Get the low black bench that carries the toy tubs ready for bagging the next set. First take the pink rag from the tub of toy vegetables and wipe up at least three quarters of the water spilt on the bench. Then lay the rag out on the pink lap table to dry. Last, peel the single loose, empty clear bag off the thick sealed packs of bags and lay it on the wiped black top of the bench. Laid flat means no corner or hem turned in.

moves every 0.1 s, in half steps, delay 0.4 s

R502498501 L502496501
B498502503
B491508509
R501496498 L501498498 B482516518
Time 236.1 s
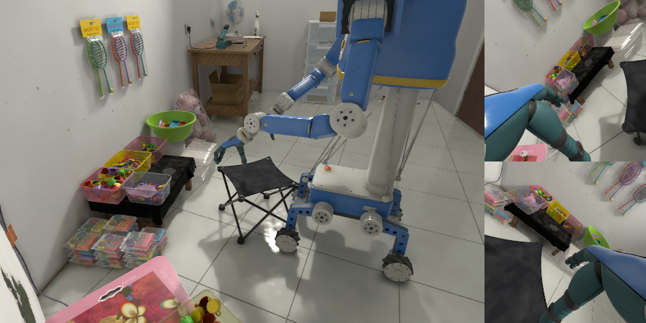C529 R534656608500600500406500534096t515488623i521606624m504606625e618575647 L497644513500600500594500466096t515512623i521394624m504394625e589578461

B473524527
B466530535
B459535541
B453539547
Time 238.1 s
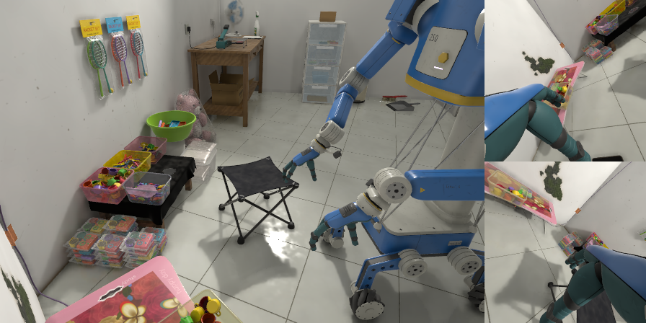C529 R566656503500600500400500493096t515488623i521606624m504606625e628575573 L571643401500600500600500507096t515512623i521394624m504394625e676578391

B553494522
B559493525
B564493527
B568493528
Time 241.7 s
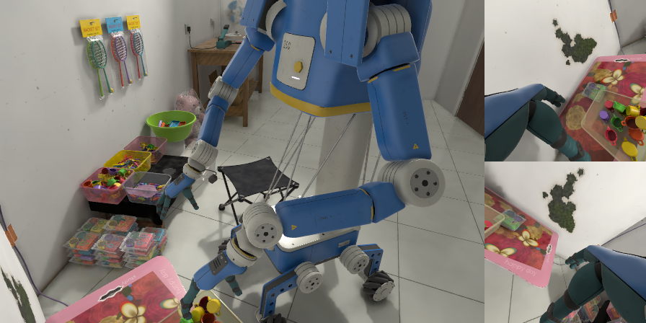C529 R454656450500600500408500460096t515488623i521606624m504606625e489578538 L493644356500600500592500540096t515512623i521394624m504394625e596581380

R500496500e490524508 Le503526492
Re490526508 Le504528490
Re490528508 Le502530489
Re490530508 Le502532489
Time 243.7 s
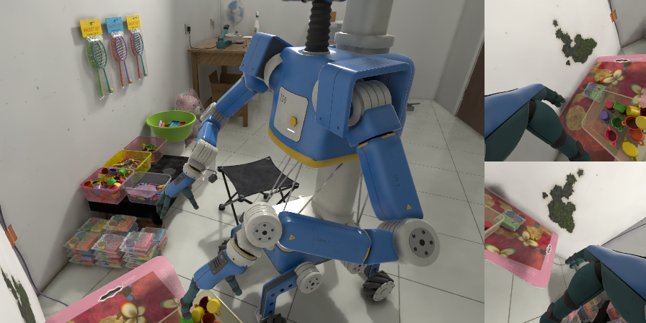C529 R454656451500600500408500460096t515488623i521606624m504606625e478608545 L493643356500600500592500540096t515512623i521394624m504394625e596613368

Re486532496 Le486534484
Re486532496 Le486534484
Re487532494 Le484532483
Re485532493 Le484532483
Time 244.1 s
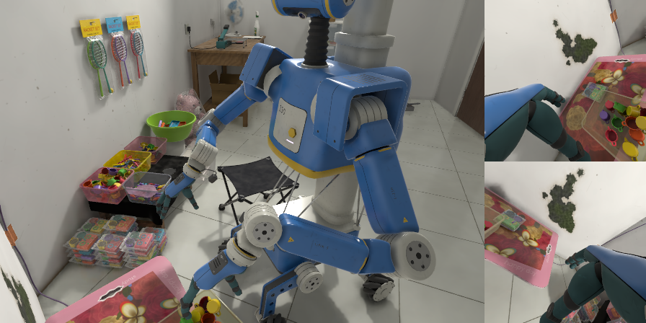C529 R454656450500600500408500460096t515488623i521606624m504606625e476613545 L493643356500600500592500540096t515512623i521394624m504394625e595618366

Re485532493 Le484532483
Re485532493 Le483532482
Re485530491 Le482530484
Re485530491 Le482530484
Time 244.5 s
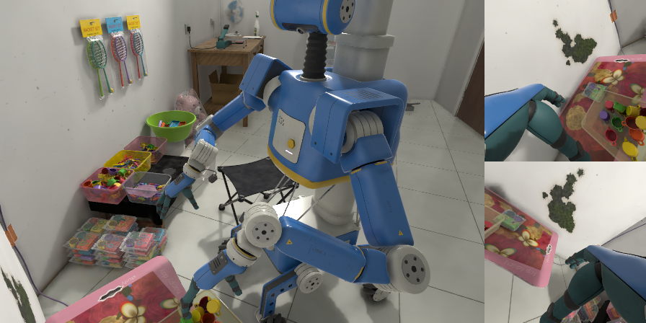C529 R454656450500600500408500460096t515488623i521606624m504606625e473619544 L493643356500600500592500540096t515512623i521394624m504394625e592625363

Re485530491 Le482530484
Re486528492 Le482526484
Re489524491 Le484522488
Re491520492 Le486520489
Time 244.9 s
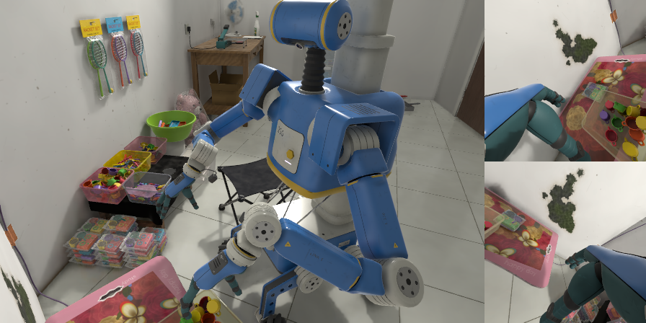C529 R454656450500600500408500460096t515488623i521606624m504606625e470626542 L493643356500600500592500540096t515512623i521394624m504394625e589631360

Re491518492 Le487518490
Re493516493 Le489516491
R500500500e494514494 Le490514494
Re494512494 L501498503e492512495
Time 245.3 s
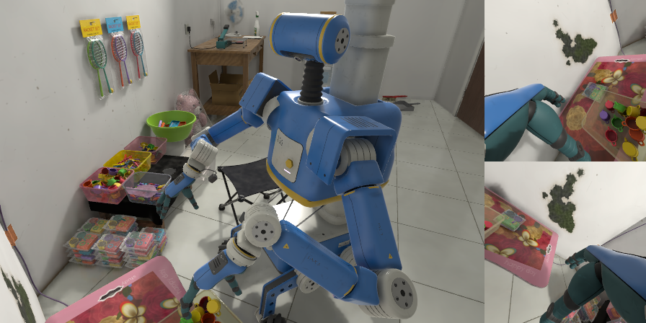C529 R454656450500600500408500460096t515488623i521606624m504606625e468631541 L493643356500600500592500540096t515512623i521394624m504394625e586637356

Re495512497 Le493510493
hold
Re497506498 Le495506497
L502500501
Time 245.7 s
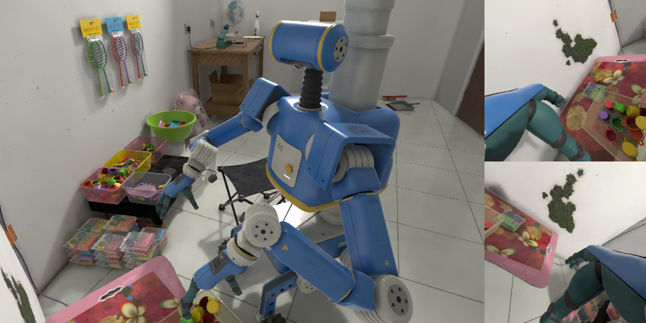C529 R454656450500600500408500460096t515488623i521606624m504606625e466635539 L493643356500600500592500540096t515512623i521394624m504394625e583641355

hold
hold
hold
hold
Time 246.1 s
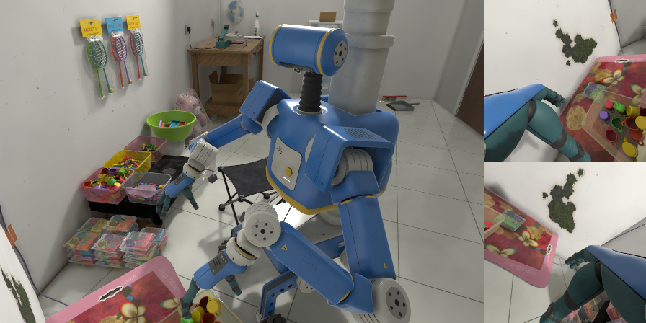C529 R454656450500600500408500460096t515488623i521606624m504606625e465636538 L493644356500600500592500540096t515512623i521394624m504394625e582642354

Rm500499500
Ri498500500m500488501
Ri496500500m500457488
Ri495500500m501442464
